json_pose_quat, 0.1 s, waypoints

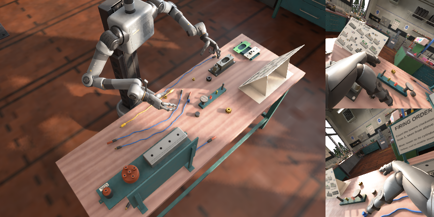R 535 -244 1061, 38 81 -45, 90 -43 -1, 96, tips 17 -13 122, 29 106 123, 6 107 125, -13 40 67. L 533 243 1057, 37 -81 -46, -91 -42 1, 96, tips 17 13 122, 29 -106 123, 6 -107 125, -13 -40 67. Base. Camera 1059 -936 2282, -35 42 -83, 79 61 -3
{"right": {"position": [0.535, -0.244, 1.061], "rotation": [0.283, -0.722, -0.454, -0.439], "gripper": 0.096, "thumb": [0.017, -0.013, 0.122], "index": [0.029, 0.106, 0.123], "middle": [0.006, 0.107, 0.125], "ring": [-0.013, 0.040, 0.067]}, "left": {"position": [0.533, 0.243, 1.057], "rotation": [0.284, 0.721, -0.456, 0.437], "gripper": 0.096, "thumb": [0.017, 0.013, 0.122], "index": [0.029, -0.106, 0.123], "middle": [0.006, -0.107, 0.125], "ring": [-0.013, -0.040, 0.067]}, "base": [0.000, 0.000, 0.000]}

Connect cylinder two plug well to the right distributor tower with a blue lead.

{"right": {"position": [0.535, -0.245, 1.062], "rotation": [0.280, -0.721, -0.457, -0.440]}, "left": {"position": [0.533, 0.243, 1.058], "rotation": [0.282, 0.721, -0.457, 0.438]}, "base": [0.000, 0.000, -0.008]}
